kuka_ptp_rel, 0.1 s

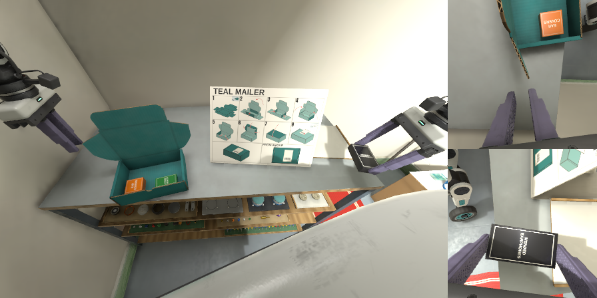R joints 106 112 -101 89 -75 90 -82, 272 -593 922, 19 30 -93, 86 -51 1, 108. L joints 100 30 -100 49 -80 94 -77, 606 306 976, -3 1 -100, -99 10 3, 22. Torso joints 354. Base. Head -20 49. Camera 143 -27 1321, 62 -23 -75, -34 -94 0

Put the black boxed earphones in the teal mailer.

R: PTP_REL {A1 0.19, A2 0.18, A3 -0.34, A4 6.27, A5 -0.92, A6 -1.60, A7 6.63}
R: GRIP(100.2)
L: PTP_REL {A1 -0.05, A2 0.01, A3 -0.01, A4 0.02, A5 -0.01, A6 -0.06, A7 0.00}
